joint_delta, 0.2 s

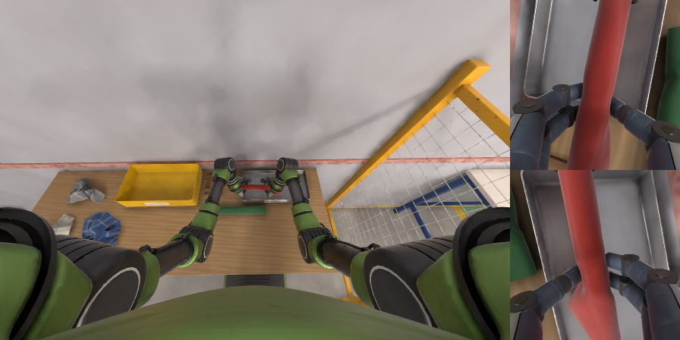R joints -9 11 79 23 -109 9, 526 -68 87, 29 33 -90, 96 -11 27, 18, tips 0 -19 144, 12 17 147, -12 15 147. L joints -11 12 78 24 -109 10, 527 57 87, 29 -33 -90, -96 -9 -27, 12, tips 0 17 143, 12 -15 146, -12 -10 145. Torso joints 815. Base. Head 0 58. Camera 105 0 956, 53 0 -85, 0 -100 0

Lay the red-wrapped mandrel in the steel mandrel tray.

R499499502499499501486t500528486i500473488m500476488 L499499503500498503488t500475487i500525488m500520491 B507500500
